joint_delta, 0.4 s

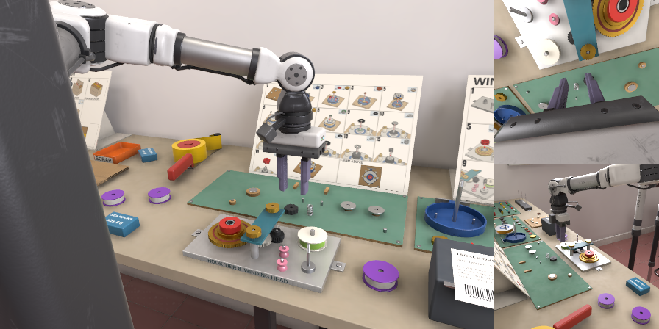R joints -29 101 102 107 82 76 118, 685 -190 96, -1 0 -100, 24 97 0, 33. Torso joints 647. Base. Camera 44 -266 411, 89 24 -38, 24 -97 -5

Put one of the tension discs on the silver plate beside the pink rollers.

R654446524284505507547515 B500500500
